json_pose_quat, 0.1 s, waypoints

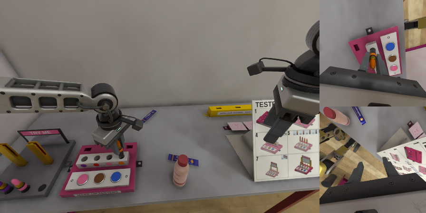R 320 -310 252, 0 0 -100, 79 -62 0, 56. L 421 97 102, 0 0 -100, -84 54 0, 19. Base. Camera 126 -10 494, 79 -9 -60, -12 -99 0
{"right": {"position": [0.320, -0.310, 0.252], "rotation": [0.000, 0.899, 0.437, 0.000], "gripper": 0.056}, "left": {"position": [0.421, 0.097, 0.102], "rotation": [0.001, -0.477, 0.879, 0.000], "gripper": 0.019}, "base": [0.000, 0.000, 0.000]}

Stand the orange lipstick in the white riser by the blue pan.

{"right": {"rotation": [0.000, 0.900, 0.435, 0.001]}, "left": {"position": [0.421, 0.097, 0.093], "rotation": [0.002, -0.482, 0.876, -0.001], "gripper": 0.017}, "base": [-0.001, 0.000, 0.000]}
